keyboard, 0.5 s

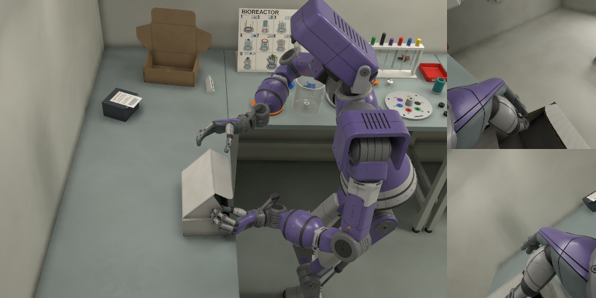R 12 1128 1271, -37 24 -90, -93 -7 37, 88, tips 15 -5 124, 21 99 126, 4 98 126, -12 99 122. L 29 1218 1047, -93 -23 29, 27 9 96, 0, tips 16 -38 124, 22 -53 125, 4 -53 125, -13 -53 122. Base. Camera 2137, 3 67 74, 100 -4 0

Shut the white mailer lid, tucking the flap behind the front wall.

R> a3 f19 s42 i1 q1 x1 L> thumb -2 0 -1
